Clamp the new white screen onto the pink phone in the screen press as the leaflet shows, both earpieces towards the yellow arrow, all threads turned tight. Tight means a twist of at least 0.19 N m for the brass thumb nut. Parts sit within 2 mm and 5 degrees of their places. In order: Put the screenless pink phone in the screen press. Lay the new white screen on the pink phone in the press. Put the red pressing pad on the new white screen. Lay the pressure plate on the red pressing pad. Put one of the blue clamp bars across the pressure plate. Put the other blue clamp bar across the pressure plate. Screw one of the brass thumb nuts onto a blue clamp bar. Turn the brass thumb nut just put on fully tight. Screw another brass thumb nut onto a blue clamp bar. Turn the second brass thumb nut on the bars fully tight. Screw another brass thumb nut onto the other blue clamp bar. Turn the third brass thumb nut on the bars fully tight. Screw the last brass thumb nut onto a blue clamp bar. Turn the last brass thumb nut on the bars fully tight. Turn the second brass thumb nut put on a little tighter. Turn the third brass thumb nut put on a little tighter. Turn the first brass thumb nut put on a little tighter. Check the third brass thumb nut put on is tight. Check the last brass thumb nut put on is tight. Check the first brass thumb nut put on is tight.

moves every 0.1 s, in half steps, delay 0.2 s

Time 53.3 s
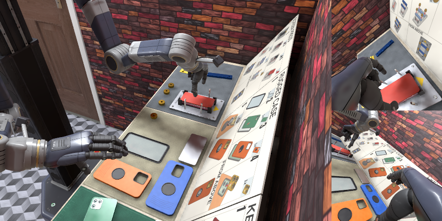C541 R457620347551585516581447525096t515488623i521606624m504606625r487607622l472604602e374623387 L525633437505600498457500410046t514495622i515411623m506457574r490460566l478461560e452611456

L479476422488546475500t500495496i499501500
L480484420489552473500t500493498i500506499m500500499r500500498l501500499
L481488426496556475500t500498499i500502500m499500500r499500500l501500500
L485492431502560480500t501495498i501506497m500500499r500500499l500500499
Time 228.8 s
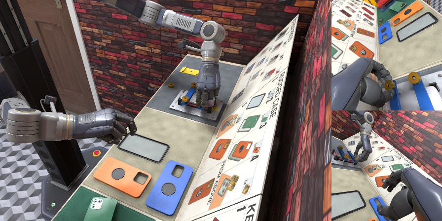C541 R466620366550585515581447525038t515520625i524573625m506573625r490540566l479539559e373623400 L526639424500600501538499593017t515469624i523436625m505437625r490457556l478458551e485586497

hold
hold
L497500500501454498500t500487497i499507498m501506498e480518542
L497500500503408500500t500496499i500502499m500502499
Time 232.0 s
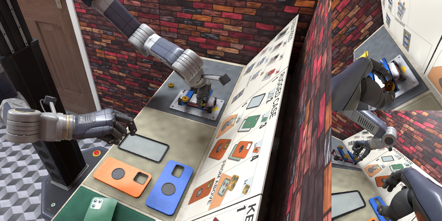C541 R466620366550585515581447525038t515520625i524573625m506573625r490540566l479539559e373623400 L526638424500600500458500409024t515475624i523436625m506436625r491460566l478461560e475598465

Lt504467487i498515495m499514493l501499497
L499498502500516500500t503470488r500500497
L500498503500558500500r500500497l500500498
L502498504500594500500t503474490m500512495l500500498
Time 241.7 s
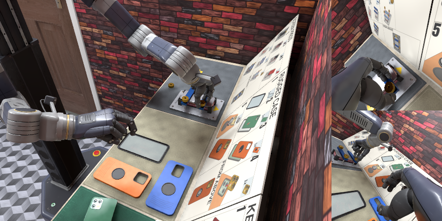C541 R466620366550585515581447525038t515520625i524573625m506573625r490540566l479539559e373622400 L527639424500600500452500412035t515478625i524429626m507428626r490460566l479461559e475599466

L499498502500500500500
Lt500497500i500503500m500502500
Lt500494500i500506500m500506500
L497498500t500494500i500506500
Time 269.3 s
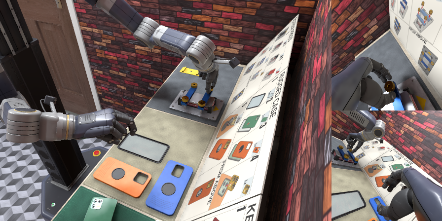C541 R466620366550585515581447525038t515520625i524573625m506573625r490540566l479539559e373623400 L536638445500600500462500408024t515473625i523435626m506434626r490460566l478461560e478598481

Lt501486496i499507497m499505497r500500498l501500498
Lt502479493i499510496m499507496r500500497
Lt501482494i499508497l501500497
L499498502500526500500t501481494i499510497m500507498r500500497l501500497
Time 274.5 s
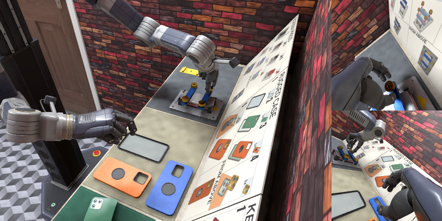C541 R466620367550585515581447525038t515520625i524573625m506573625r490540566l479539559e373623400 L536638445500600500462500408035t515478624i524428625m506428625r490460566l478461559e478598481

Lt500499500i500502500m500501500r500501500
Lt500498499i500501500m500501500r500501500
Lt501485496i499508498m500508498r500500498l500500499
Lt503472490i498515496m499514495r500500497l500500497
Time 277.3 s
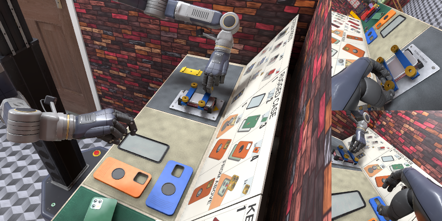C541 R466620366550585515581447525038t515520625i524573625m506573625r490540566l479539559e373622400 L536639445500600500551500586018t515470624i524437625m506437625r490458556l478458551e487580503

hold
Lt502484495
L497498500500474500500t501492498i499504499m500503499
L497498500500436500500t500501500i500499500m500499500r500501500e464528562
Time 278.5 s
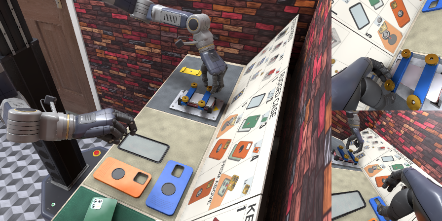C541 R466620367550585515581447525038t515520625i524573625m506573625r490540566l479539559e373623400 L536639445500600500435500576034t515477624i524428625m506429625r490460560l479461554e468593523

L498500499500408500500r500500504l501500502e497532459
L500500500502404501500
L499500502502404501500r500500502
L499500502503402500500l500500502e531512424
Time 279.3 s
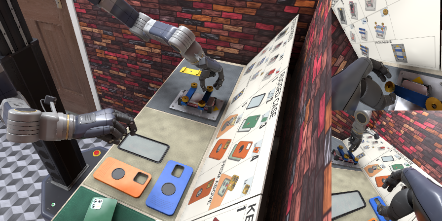C541 R466620366550585515581447525038t515520625i524573625m506573625r490540566l479539559e373623400 L537638445501600499415500447034t515478624i524429625m506429625r490460566l479461559e473601498

L496500499502408501500e531474414
L496500499502442501500
hold
L496498502
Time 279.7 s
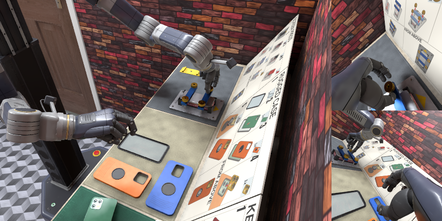C541 R466620366550585515581447525038t515520625i524573625m506573625r490540566l479539559e373623400 L537639445501600500459500409034t515478624i524429625m506429625r490460566l479461559e478598484

hold
hold
hold
Lt500493500i500505500m500508500
Lt500490500m500510500
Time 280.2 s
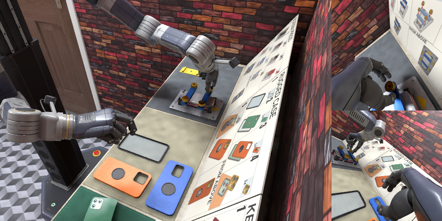C541 R466620366550585515581447525038t515520625i524573625m506573625r490540566l479539559e373623400 L536638445500600500462500408034t515478624i524429625m506429625r490460566l479461559e479597482

Li500506500m500505500
Lt500502500i499506500m500504500
Lt500500499i499501500m500501500
Lt501488497i499505499m500507498r500500498l500500499
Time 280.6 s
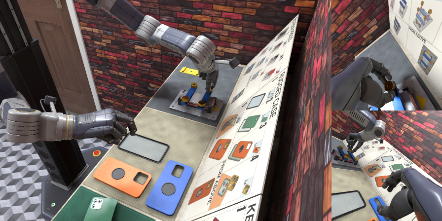C541 R466620366550585515581447525038t515520625i524573625m506573625r490540566l479539559e373623400 L536638445500600500461500408022t515472624i524435626m506436625r490460566l479461559e479597482

Lt502475492i499510496m500511495r500500497l501500497
Lt503472491i499512496m500512494
L499498502500522500500t502472490i498511496m499513494r500500497
L500498503500560500500i498512496r500500497l501499498
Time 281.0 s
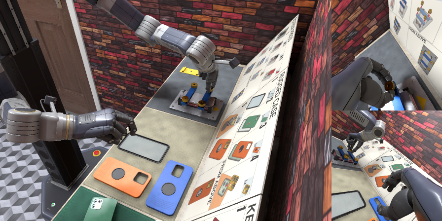C541 R466620366550585515581447525038t515520625i524573625m506573625r490540566l479539559e373623400 L536639445500600500462500408018t516471624i524438625m506438625r490460564l479461557e479597482

L500498503500586500500t502475491i498510497l501499498e475518578
L499498502500596500500t502477492i499509497m500511496r500500497l500500498
L499498502500598500500t501478492i499508497m501509496r500500497l500500498e465512588
L499498502498598499500t501481494i499508498m501508497l500500498
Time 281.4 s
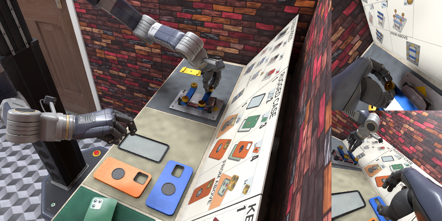C541 R466620366550585515581447525038t515520625i524573625m506573625r490540566l479539559e373622400 L536639445500600500418500443017t516471624i523438625m505439625r490460561l479460555e474601496

L499500502498598499500t500482495i499507498m500508497r500499497l500499498e465498581
L500498500500598500500t500483495i499506498m499508497
L498498499500598500500t500484495m499507497l500499499
L497500500497598500500t500486496i499506498m500507497r499499499l500499499e496462558
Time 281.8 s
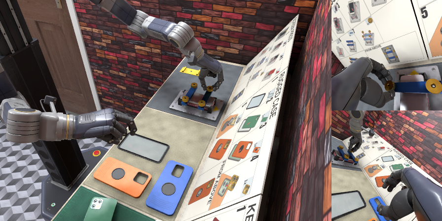C541 R466620366550585516581447525038t515520625i524573625m506573625r490540566l479539559e373623400 L536639445500600500400500504018t516471624i524437625m506438625r490459558l479460552e468601510

L497500500497594500500
L497498500498588499500t500485496r499499499l500499499
L497498500498586499500t500484495i498507498m500509496r500499499
L497500500499586502500
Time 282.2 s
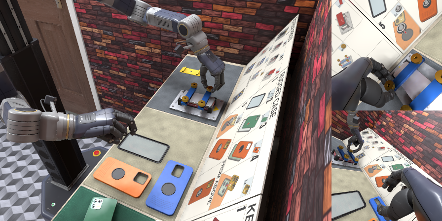C541 R466620367550585515581447525038t515520625i524573625m506573625r490540566l479539559e373622400 L536639445500600501433499574018t516470624i524437625m506438625r490458557l478459551e468592523

L497498500499588502500t500485495r500499499
L497498500499594502500i499508497
L497500500499596502500
L497498500500598500500t500483495i499509497
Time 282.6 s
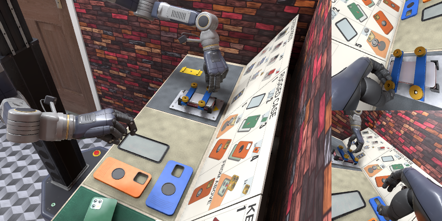C541 R466620366550585515581447525038t515520625i524573625m506573625r490540566l479539559e373622400 L537639445500600501493499600018t516470624i523436625m506437625r490457556l478458551e477586518

L496498499500592500500m499511496e560454415
L496498499499556502500t501481494i498510498
L496496499499520502500
Lm500510496
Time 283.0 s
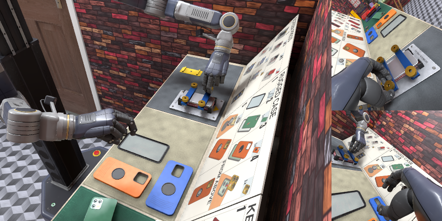C541 R466620366550585515581447525038t515520625i524573625m506573625r490540566l479539559e373622400 L536639445500600500549500587018t515470624i524437625m506438625r490457556l478458551e486580505

L497498500t501482494i499508497
L497498500t501483494m501509496
L497498500501492498500t501488496i500505498m500507497
L497498500501458498500t500496499i500502500m500502499
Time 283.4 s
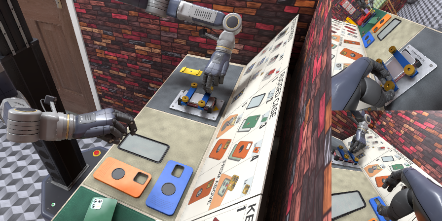C541 R466620367550585515581447525038t515520625i524573625m506573625r490540566l479539559e373622400 L536639445499600500553501585018t515470624i523437625m506438625r490457556l478458551e488578502

L496498502500422500500t500501500i500499500m499499500e456534574
L498498503500406500500t500502500i499498500m499498500
L499500502500404500500t501503500i499496500m500497500
L500500500500406500500t501504500i499496500m500497499
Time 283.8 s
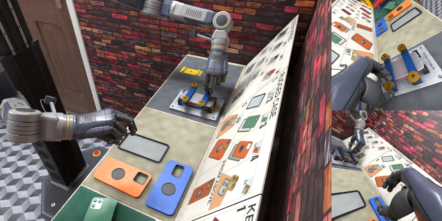C541 R466620367550585515581447525038t515520625i524573625m506573625r490540566l479539559e373622400 L536639445500600501507499600021t514472624i524435625m505435626r490457556l478458551e479584515

L500498497498408499500t500505500i500494500m501493499r500502504l500502504e451538529
L498498496500412497500i500494500m501494500r500501503l500501503
L497498498500412500500i501497500m501496500r500502507l501502506
L498496499500410500500r500501504
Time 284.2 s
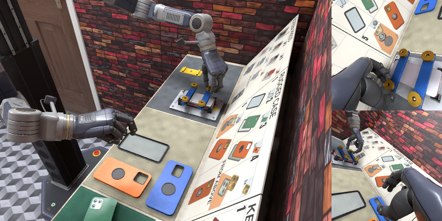C541 R466620367550585515581447525038t515520625i524573625m506573625r490540566l479539559e373623400 L536639445500600500442499581033t515476624i523429625m506429625r490459558l478460553e469592522

L498498499500406500500m500501500l500500503
L498498499501402498500r500500502l500500502
L498500499501402498500r500500502l500500502
L498500499503402500500r500500502l501501502
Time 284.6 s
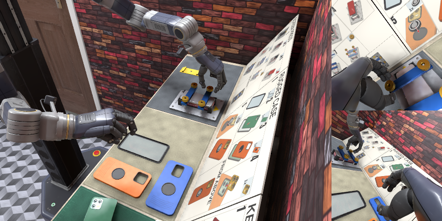C541 R466620367550585515581447525038t515520625i524573625m506573625r490540566l479539559e373623400 L536638445499600499403500525034t515477624i524428625m506429625r490460563l478460557e466600516

L497500500502402501500r500500502e536502420
L496500499502402501500r500500502
L497500500502402501500
L496500499502404501500e542474415
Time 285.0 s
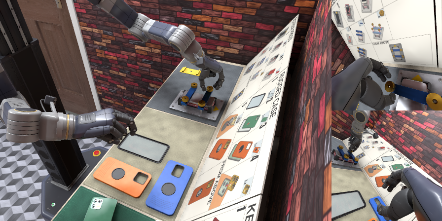C541 R466620366550585515581447525038t515520625i524573625m506573625r490540566l479539559e373622400 L537638445500600499412500453034t515477624i524428625m506429625r490460565l479461559e472602499

L496498499502404501500
L496498499502428501500
L496500499502468501500
hold
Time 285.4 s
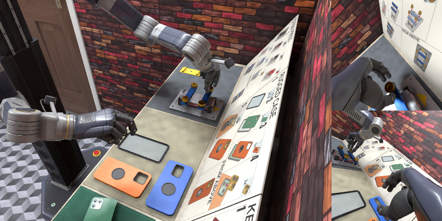C541 R466620366550585515581447525038t515520625i524573625m506573625r490540566l479539559e373622400 L537639445500600500459500409034t515477624i524428625m506429625r490460566l479461559e478598483

hold
L497498500i500501500m500501500
Lt500492500i500509500m500505500
Lt500490500i500510500
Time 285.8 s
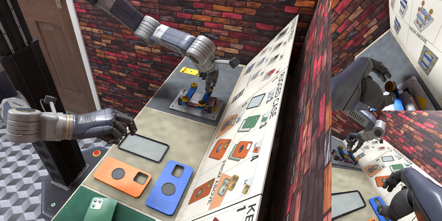C541 R466620366550585515581447525038t515520625i524573625m506573625r490540566l479539559e373622400 L536639445500600500462500408034t515477624i524428625m506429625r490460566l479461559e479597482

Lt500494500i500505500m500505500
Lt500503500i500504500m500505500
Li500501500m500505500
Lt502488497i499507498m500504498r500500499l500500499
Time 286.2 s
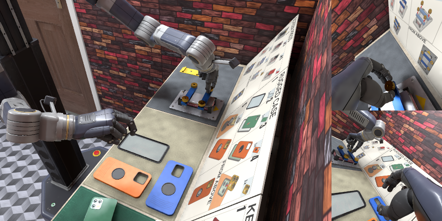C541 R466620366550585515581447525038t515520625i524573625m506573625r490540566l479539559e373622400 L536639445500600500462500408022t514472624i524436626m506434625r490460566l479461559e479597482

Lt503474492i498512496m500508496r500500497l500500498
Lt503472491i498513495m499509495l501500497
L499498502500524500500t502479494i498510497m500506497r500500497e500502524
L500498503500564500500r500500497l501499497
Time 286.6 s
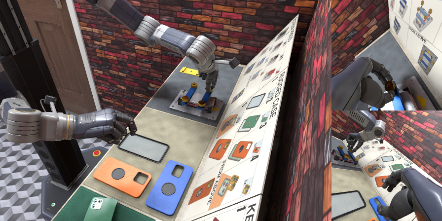C541 R466620366550585515581447525038t515520625i524573625m506573625r490540566l479539559e373622400 L536639445500600500461500408018t515471624i524438625m506438624r490460564l479461558e479597482

L500498503500590500500t502481494
L499498502500596500500t502480493r500500497l500500498e468516588
L499498502500598500500t502479493m499507497r500500497l500500498
L499498502500598500500e465504585
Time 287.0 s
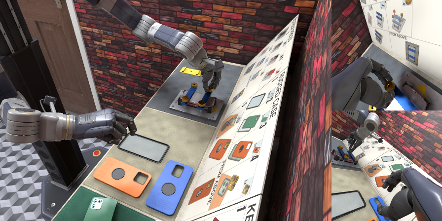C541 R466620366550585516581447525038t515520625i524573625m506573625r490540566l479539559e373622400 L536639445500600500417500444018t514471624i524438625m506438624r490460561l479460555e474601497

L499498502498598499500t502481494m500506498r500499497l500499498
L499498502498598499500e473486574
L499498502500598500500t502483495m500505498
L497500500500598500500i499510497r500499499l500499499
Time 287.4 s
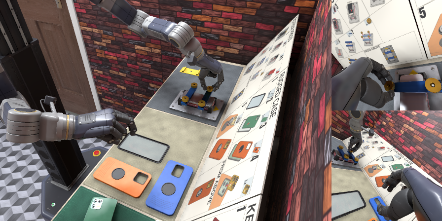C541 R466620366550585516581447525038t515520625i524573625m506573625r490540566l479539559e373623400 L536639445500600500401500514018t515471624i524438625m506438624r490459557l479460552e467600514

L497498500497594500500t502484495e511454544
L499498502497588500500r499499499
L499498502498586499500r499499499
L497498500498586499500
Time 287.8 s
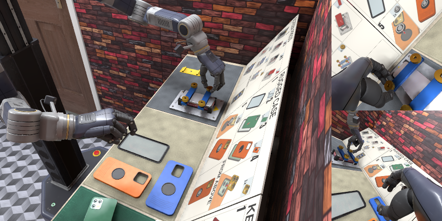C541 R466620367550585515581447525038t515520625i524573625m506573625r490540566l479539559e373622400 L536639445499600501428499569018t514470624i525437626m506437624r490458557l478459551e467593522

L497498500500590500500
L497498500499594502500
L497498500499596502500
L497498500500598500500
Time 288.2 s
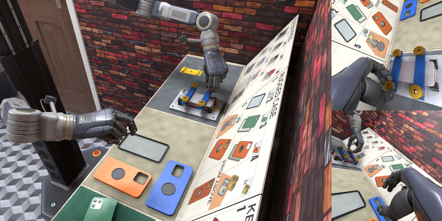C541 R466620366550585515581447525038t515520625i524573625m506573625r490540566l479539559e373622400 L536639445500600501495499600018t514470624i525437626m506437624r490458556l478459551e477586517

L497498500500588500500e558454416
L497496500500552500500
L496496499500518500500
hold
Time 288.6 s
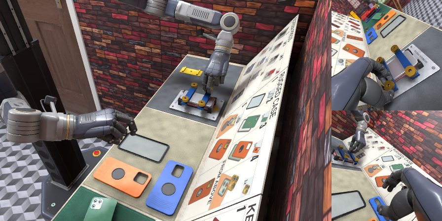C541 R466620366550585515581447525038t515520625i524573625m506573625r490540566l479539559e373622400 L536639445500600500551500586018t514470624i525437626m506437624r490458556l478459551e488578503

hold
hold
hold
L497498500501458498500t503488497i498508497m500504499r500499500
L497498500501418498500t501495499i499503499m500502499
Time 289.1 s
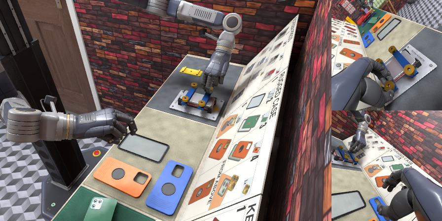C541 R466620367550585515581447525038t515520625i524573625m506573625r490540566l479539559e373622400 L536639445500600500553500585018t514470624i525438626m506437624r490458556l478459551e488578502

L496498502498404499500t500501500i500499500m500499500r500501500e441540581
L499498502500402500500t501502500i500498500m500498500r500501500
L500498500500404500500t501504500i500497500m500497500
L500500497498410499500t500505500i500496500m500497500e449540528
